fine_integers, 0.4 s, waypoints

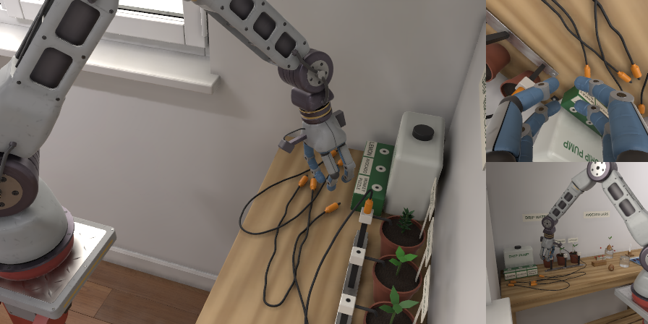R 593 -520 137, 2 -30 -95, 70 69 -20, 19, tips 18 -17 147, 18 18 147, -18 18 147, -18 -17 147. Base. Camera -199 -598 809, 73 25 -63, 33 -95 0
59283,-51960,13653,11162,27598,-4171,1926,1801,-1741,14657,1842,1785,14677,-1842,1792,14677,-1842,-1747,14681,0,0,0

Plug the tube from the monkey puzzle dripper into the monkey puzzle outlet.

59322,-52137,12055,12682,25372,-2634,1928,1800,-1742,14661,1842,1776,14681,-1842,1855,14675,-1842,-1769,14692,-9,-1,0
